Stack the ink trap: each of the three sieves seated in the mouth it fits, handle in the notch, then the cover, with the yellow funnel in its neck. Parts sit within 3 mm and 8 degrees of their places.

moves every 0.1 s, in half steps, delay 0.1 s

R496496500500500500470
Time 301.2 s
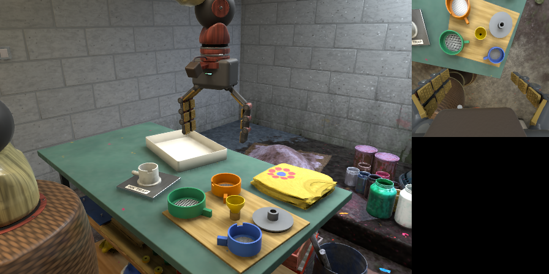C520 R504562423500600500586500449132e417438399

R500502498500506500500
R505512495500516500500
R511532491500526500500
R520552486500532500500
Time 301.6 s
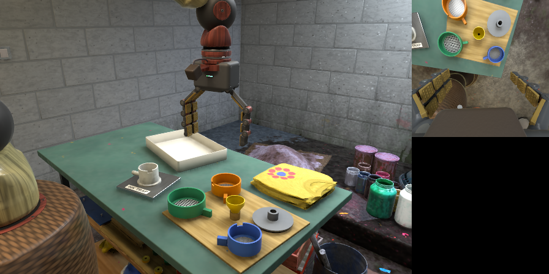C520 R505564423500600500582500443127e418439399

R528570483500534498500
R535580480500536498500
R537586478500536498500
R537590478500536498500
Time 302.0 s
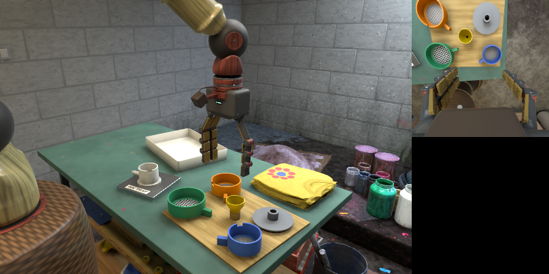C520 R511579419499600500565501424102e429444401

R535590480500536498500
R533592480500536498500
R528586483500536498500
R522578487500536498500
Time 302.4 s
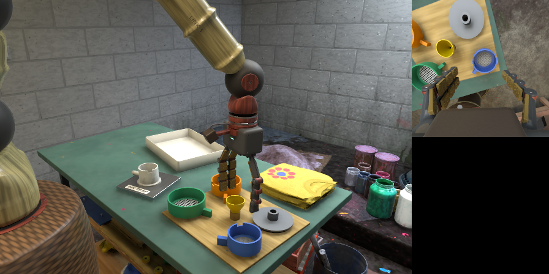C520 R519599415499600500543501410102e445453402

R513558490500534498500
R505538495500530498500
R500518498500520498500
R498506500
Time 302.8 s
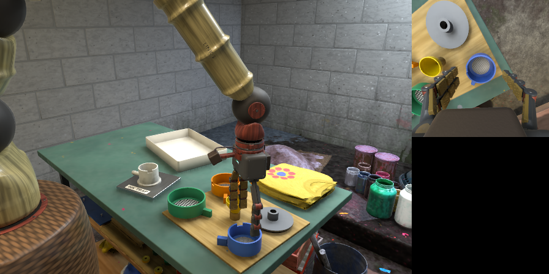C520 R522610413499600501521501402102e454461402

hold
hold
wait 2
R496494500
R496492498
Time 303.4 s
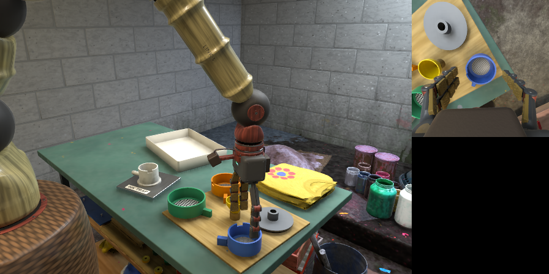C520 R522611413500600501520501402102e455461402

R496492498
hold
hold
hold
R496504500
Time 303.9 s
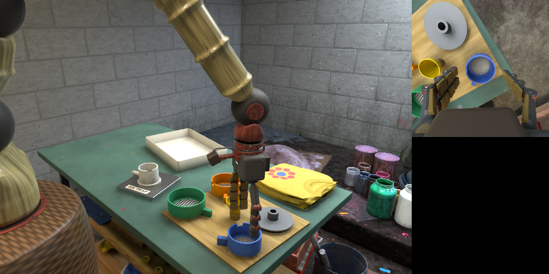C520 R522610413500600501520501402102e454461402

R496514500
R496532500
R498542498
R496546498
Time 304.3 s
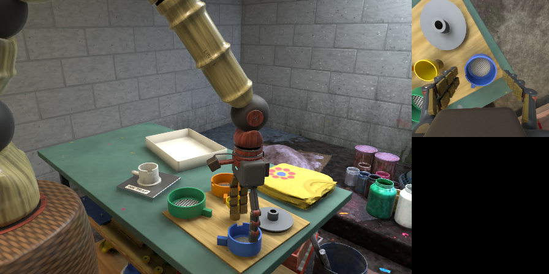C520 R521615413500600501520501402102e456463402

R498538500
R496528500
R496516500
R496506500
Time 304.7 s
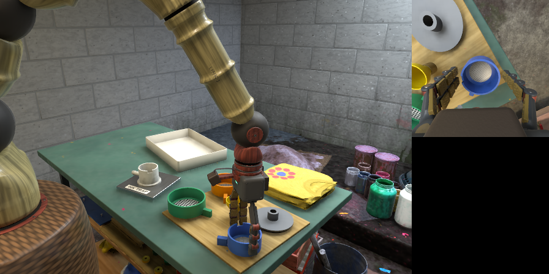C520 R522623413500600501520501402102e461468403

hold
hold
R498498498500500500475
hold
hold
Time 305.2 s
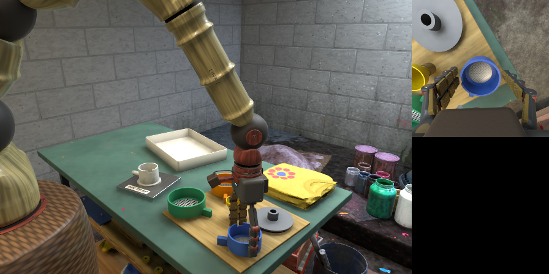C520 R521624413500600501520501402102e462469403

hold
hold
hold
hold
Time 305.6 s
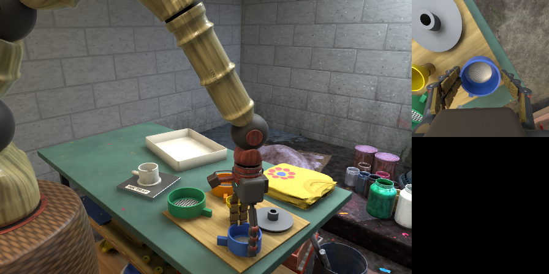C520 R521624413500600501520501402088e462469403

hold
hold
hold
hold
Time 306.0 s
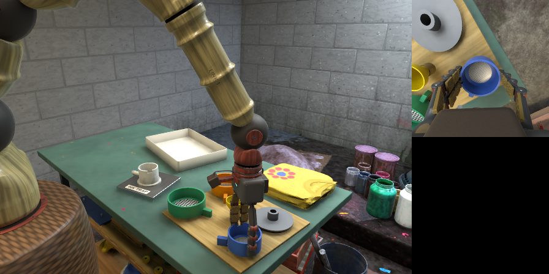C520 R521624413500600501520501402083e462469403

hold
R498482500
R496466501500498500500
R493444505500490498500
R487430508500480500500
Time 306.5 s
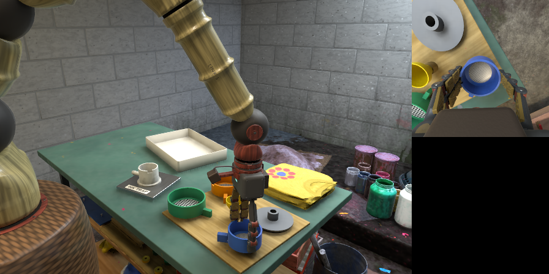C520 R521620413500600501521501402082e460467403

R479424520500470500500
R470432529500464502500
R463444540498462500500
R458454549500462500500
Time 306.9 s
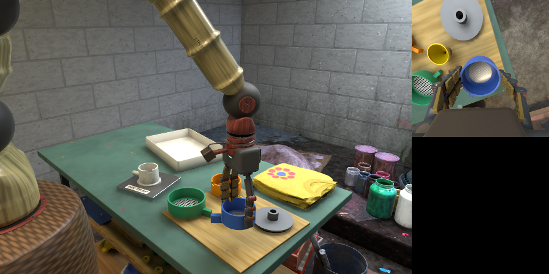C520 R517606418500600500542500409082e451458403

R451464554500462500500
R447474556500462502500
R447482558502462502500
R447488558502462502500
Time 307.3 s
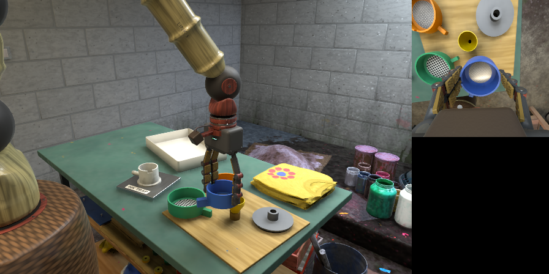C520 R507600429500600499565499424082e441453408

R446494560502462500500
R446496560502462500500
R444498560502460500500
R444498560502460500500
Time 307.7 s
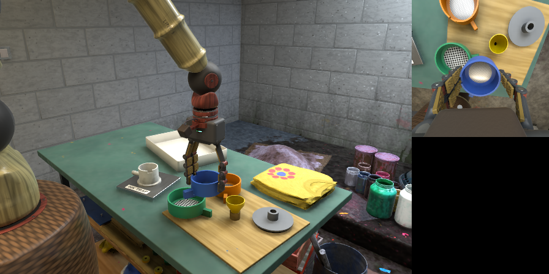C520 R497599442500600500584500445082e435450412

R446498560500462500500
R447498558500462502500
R447498558502462502500
R444498560502462500500
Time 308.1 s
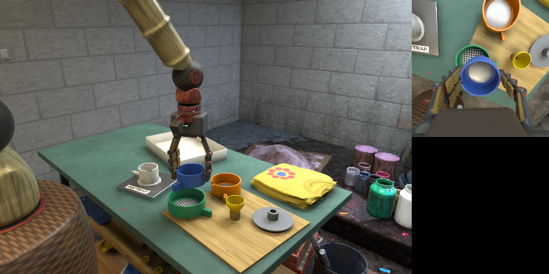C520 R486600454500600499596500471082e430450417

R446498560502462500500
R446498560502462500500
R447498558502462502500
R447496558502462500500
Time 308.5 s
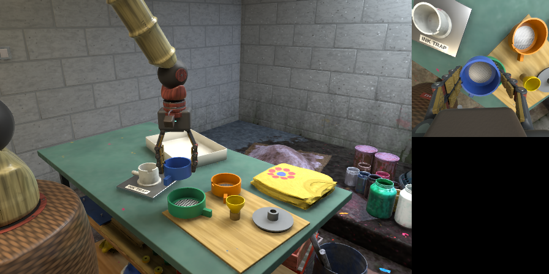C520 R475600467500600500600500498082e425449422

R448496560502462500500
R448498560500462500500
R449500558500462502500
R449500558502462502500
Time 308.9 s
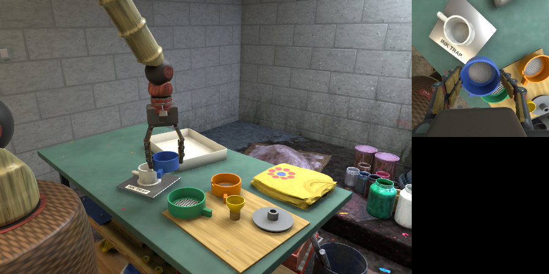C520 R464600480501600499597499526082e421450428

R447500558502462502500
R447502558502460500500
R449504556502460500500
R453508553502462500500
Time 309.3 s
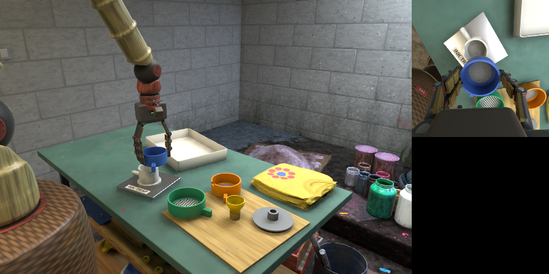C520 R453601492501600500586500552082e417451434

R463512540502468502500
R477514525502474502500
R491506509502484502500
R498500500
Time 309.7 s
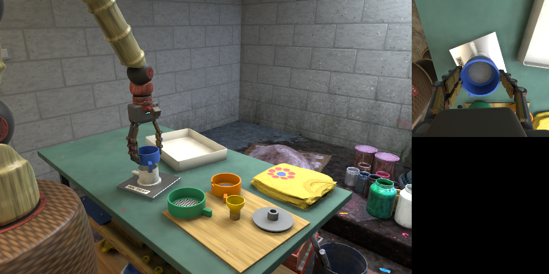C520 R446604500500600500572500569082e415453440

hold
hold
hold
hold
R504498497
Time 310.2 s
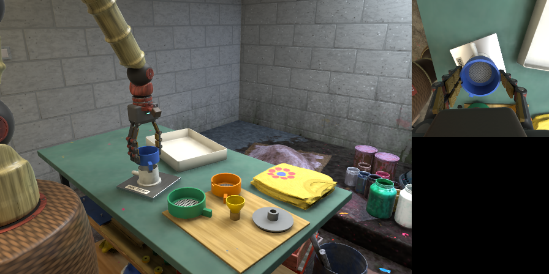C520 R446604500500600500572500570082e415454441

hold
hold
hold
R499504496
R499510494498500500500
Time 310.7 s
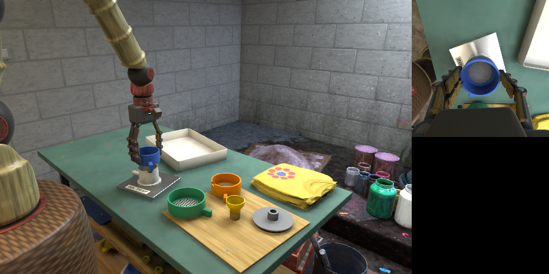C520 R447604500500600500572500570082e415454441

R499516494
R500516498
R500516498
R500512498
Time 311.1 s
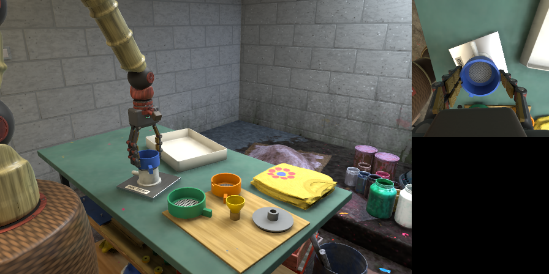C520 R446608500500600499572501570082e416456443

R500506496
R500502496
hold
hold
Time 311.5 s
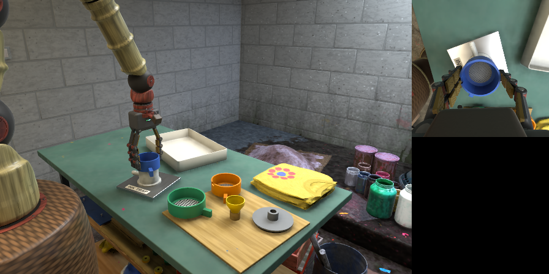C520 R446610500500600499572501570082e417457444

R500500498500500500518
hold
hold
hold
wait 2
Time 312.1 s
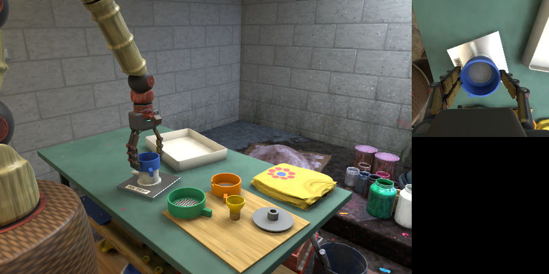C520 R446610500500600499572501570092e417457444

hold
hold
R500488496
R500472496
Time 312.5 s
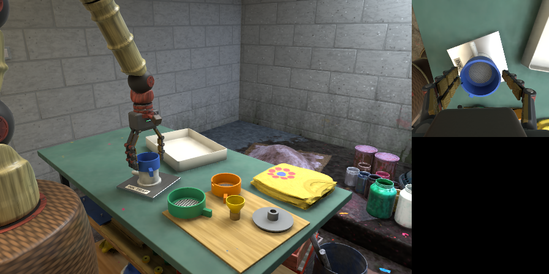C520 R446610500500600499572501570101e417457444

R502446496
R502422496
R527420491500502500517
R567444482500502500500
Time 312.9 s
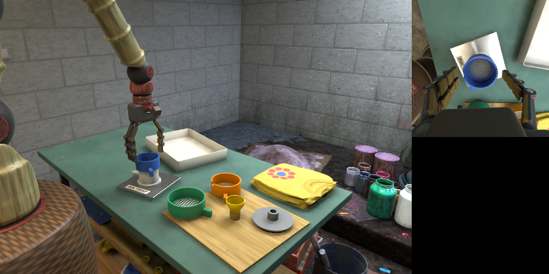C520 R446601500500600500572500570101e414452439

R600476474
R614498472500502500500
R615512470
R613516469500502498500
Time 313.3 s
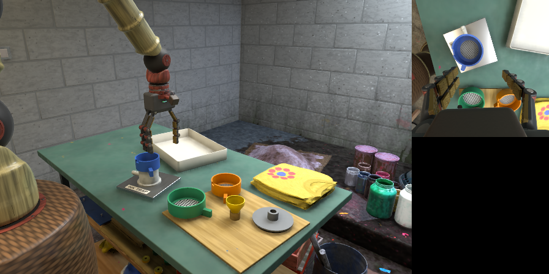C520 R464594495499600500573501569103e420451435

R611520469500502498500
R611520469500502498500
R611524469500502498500
R611528469
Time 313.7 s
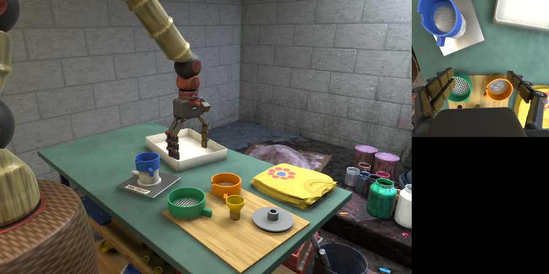C520 R487598490499600500573501568118e433457435

R604536472500502498500
R591542477
R569542482500502496500
R540536489500502496500
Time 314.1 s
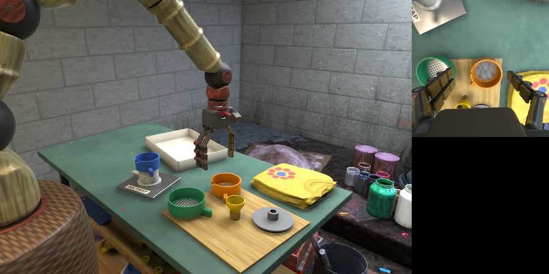C520 R508606484498600500574501567118e447465436

R515522494
R500510498
hold
hold
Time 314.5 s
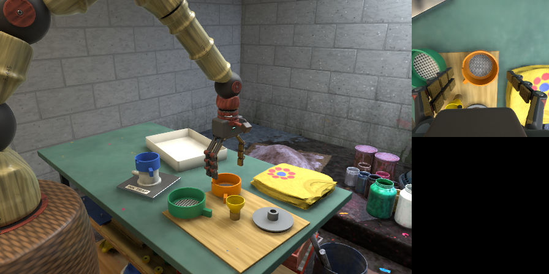C520 R514612483500600501575500566118e452470437

hold
hold
R496496501
hold
hold
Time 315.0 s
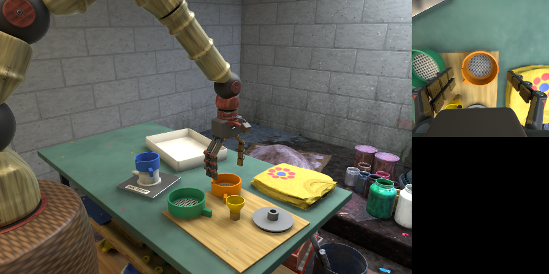C520 R514612483500600501575500566118e452470437

hold
R496510500
R496526500
R496546501
R498556502
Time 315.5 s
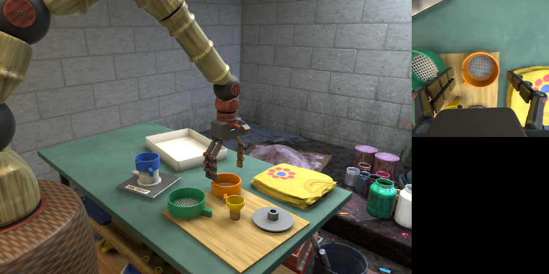C520 R514614483500600500575500566118e453471438

R498548500
R498530498
R498510498
hold
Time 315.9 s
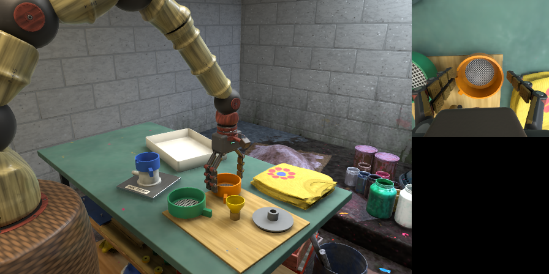C520 R514624483500600500575500566118e456477440

R496496500
R496496500500500500475
hold
hold
hold
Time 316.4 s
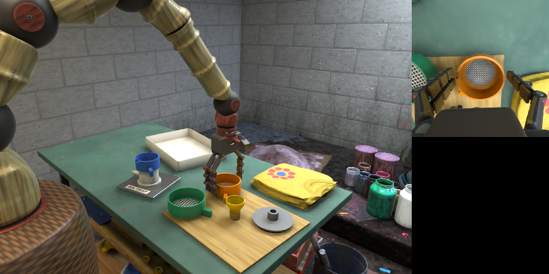C520 R514625483500600500575500566118e456477441

R498496500
hold
hold
hold
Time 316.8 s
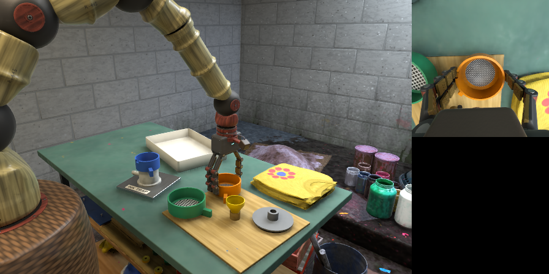C520 R514625483500600500575500566099e456478441

hold
R498498500500500500493
R498498500500500500504
hold
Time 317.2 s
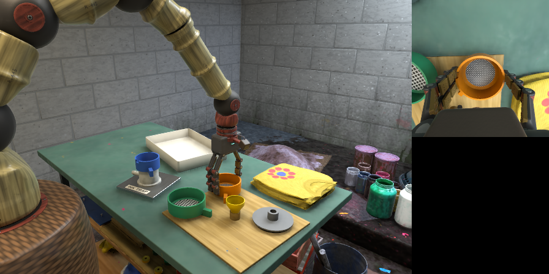C520 R514625483500600500575500566098e456478441

hold
hold
hold
hold
R496486498
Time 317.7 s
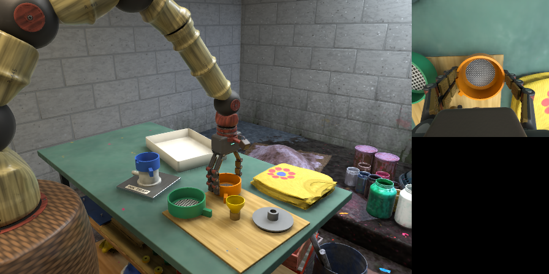C520 R514625483500600501575500566098e456478441

R496470500
R490446503500506498500
R477428503500514500500
R457420509500518500500
